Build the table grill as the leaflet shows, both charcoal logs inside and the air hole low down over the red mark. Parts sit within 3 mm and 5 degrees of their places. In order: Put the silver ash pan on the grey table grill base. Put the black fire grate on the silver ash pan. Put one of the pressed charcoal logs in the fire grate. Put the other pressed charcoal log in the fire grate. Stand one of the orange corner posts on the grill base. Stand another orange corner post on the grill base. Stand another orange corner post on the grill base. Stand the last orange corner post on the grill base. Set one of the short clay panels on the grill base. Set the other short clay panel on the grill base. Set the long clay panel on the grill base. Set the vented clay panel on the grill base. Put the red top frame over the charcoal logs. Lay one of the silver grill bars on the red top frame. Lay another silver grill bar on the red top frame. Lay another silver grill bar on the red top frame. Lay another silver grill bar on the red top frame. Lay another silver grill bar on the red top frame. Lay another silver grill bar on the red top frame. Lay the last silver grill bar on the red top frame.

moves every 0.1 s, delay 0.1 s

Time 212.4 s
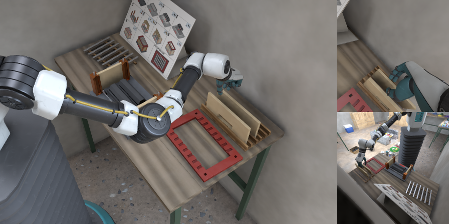C549 R556726475500600500568500573023t516527625i524566625m507566625r490540566l479539560e486676396

R524513490500511499500
R511514495500507499500
R503510498499504499500
R500505499
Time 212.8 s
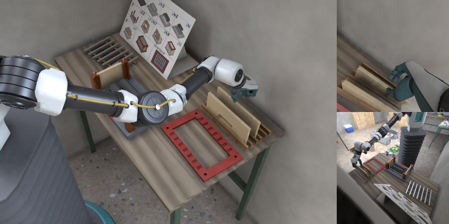C549 R568731471500600501579500561023t516527625i524566625m507566625r490540566l479539560e484675407

R498501499500501500500
R498499499
hold
hold
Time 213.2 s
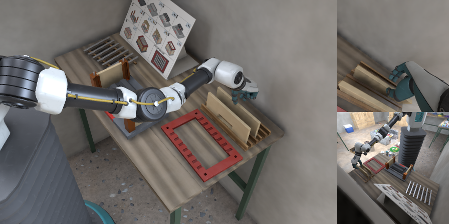C549 R569733471500600500581500559023t516527625i524566625m507566625r490540566l479539560e483674410

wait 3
R497497499
hold
R497497498
hold
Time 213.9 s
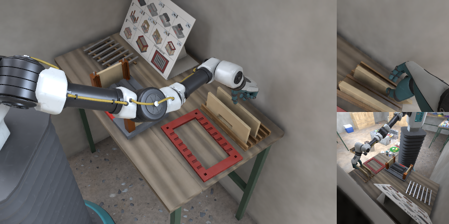C549 R568733471500600500581500559023t516527625i524566625m507566625r490540566l479539560e483674410

hold
R497500497
R495503496
R496507497
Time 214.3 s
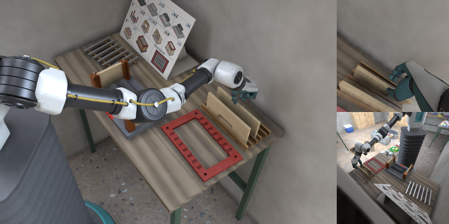C549 R568733471500600500581500559023t516527625i524566625m507566625r490540566l479539560e483675409

R497510498
R498511499
R498510499
R497507500
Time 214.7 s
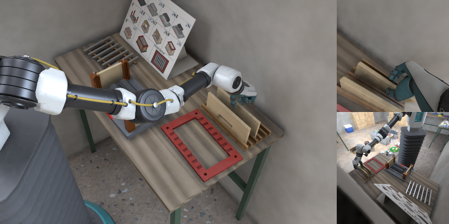C549 R568738470500600500581500559023t516527625i524566625m507566625r490540566l479539560e482676411

R497505499
R497501499
hold
hold
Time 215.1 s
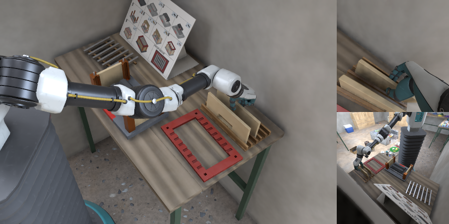C549 R568742470500600500581500559023t516527625i524566625m507566625r490540566l479539560e481675414

hold
Rt499506499i500496500m500495500
hold
Ri500496500m500495500
Rt500504500i500496500m500495500
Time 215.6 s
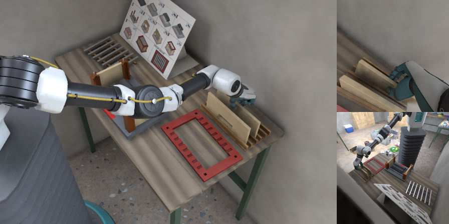C549 R568742470500600500581500559015t515532624i524562625m507562625r490540566l479539560e481675414

Ri500496500m500495500
Rt500503500i500496500m500495500
Rt500499500i500495500m500500499
R497498498i500497500
